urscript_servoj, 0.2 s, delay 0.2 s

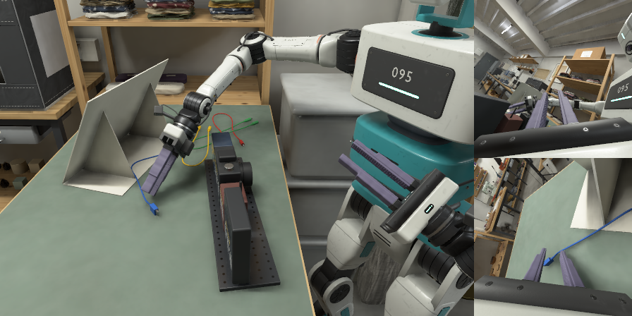R joints 81 63 -102 94 -103 21 77, 628 -278 41, 67 37 -65, -34 -63 -70, 36. L joints -29 15 3 138 -59 53 -46, 307 62 243, 37 -84 39, -82 -10 56, 26. Torso joints 376. Base. Camera 732 457 549, -37 -78 -51, -90 43 1
servoj([1.4212, 1.0914, -1.7861, 1.6359, -1.8034, 0.3700, 1.3403]) # right
rq_move(183) # right
servoj([-0.5062, 0.2539, 0.0556, 2.4033, -1.0360, 0.9316, -0.8111]) # left
rq_move(203) # left
set_torso([0.376])
set_base([0.000, 0.000, 0.0000])

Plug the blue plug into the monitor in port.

servoj([1.5963, 0.8092, -1.7972, 1.3394, -1.4911, 0.9677, 1.0768]) # right
set_base([0.000, 0.000, 0.0001])
